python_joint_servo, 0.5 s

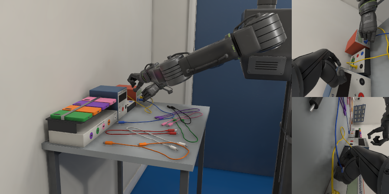R joints 47 49 -62 47 140 -47 -149, 616 -380 845, 70 2 -72, 1 100 4, 7, tips 15 26 90, 15 53 91, 5 36 62, -8 34 55, -18 33 50. L joints 64 -6 -86 61 5 -36 44, 624 -198 954, 56 -7 -82, -52 74 -42, 6, tips 14 -26 90, 15 -52 91, 5 -36 62, -8 -34 56, -18 -33 50. Torso joints 784. Base. Camera 178 1122 1255, 26 -93 -24, -96 -27 1
right.servo_j([0.812, 0.859, -1.090, 0.829, 2.441, -0.821, -2.597])
right.gripper.move(0.007)
right.move_thumb(0.015, 0.026, 0.090)
right.move_index(0.015, 0.053, 0.091)
right.move_middle(0.005, 0.036, 0.062)
right.move_ring(-0.008, 0.034, 0.055)
right.move_little(-0.018, 0.033, 0.050)
left.servo_j([1.119, -0.098, -1.508, 1.059, 0.086, -0.632, 0.771])
left.gripper.move(0.006)
left.move_thumb(0.014, -0.026, 0.090)
left.move_index(0.015, -0.052, 0.091)
left.move_middle(0.005, -0.036, 0.062)
left.move_ring(-0.008, -0.034, 0.056)
left.move_little(-0.018, -0.033, 0.050)
torso.move(0.784)
base.move(0.000, 0.000, 0.000)

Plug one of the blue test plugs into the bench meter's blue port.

right.servo_j([0.811, 0.856, -1.070, 0.824, 2.418, -0.831, -2.585])
right.gripper.move(0.000)
right.move_thumb(0.015, 0.030, 0.090)
right.move_index(0.016, 0.045, 0.092)
right.move_middle(0.005, 0.037, 0.062)
left.servo_j([1.118, -0.097, -1.507, 1.060, 0.085, -0.633, 0.772])
left.move_middle(0.005, -0.036, 0.063)
left.move_ring(-0.008, -0.035, 0.056)
left.move_little(-0.017, -0.033, 0.051)
